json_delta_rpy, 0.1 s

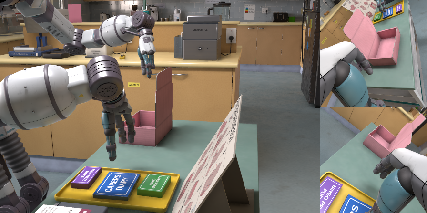R 565 -339 883, 4 2 -100, 7 100 2, 110, tips 21 -7 153, 30 124 155, 6 123 155. L 535 320 976, 1 -1 -100, -41 91 -1, 45, tips 21 -13 152, 21 -103 153, 8 -54 93. Base. Camera 820 -1329 1269, -13 96 -26, 99 13 -2

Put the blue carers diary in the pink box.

{"right": {"position": {"x": 1.9, "y": -21.9, "z": -2.8}, "grip": 1.00}, "left": {"thumb": {"thumb_x": 0.0, "thumb_y": 1.4, "thumb_z": 0.2}}}
